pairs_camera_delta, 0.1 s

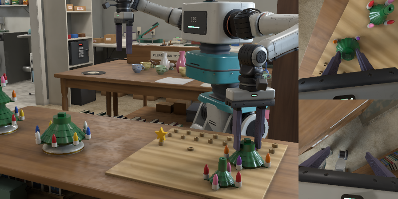R -113 -224 1722, 0 97 23, -38 -21 90, 128. L 284 131 1110, 0 97 23, -98 5 -21, 54. Base. Camera 1203, 0 -97 -23

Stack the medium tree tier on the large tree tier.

L: position x=+0 y=+0 z=+0 grip=-15 | base forward=+0 left=+0 turn_left=+0.0
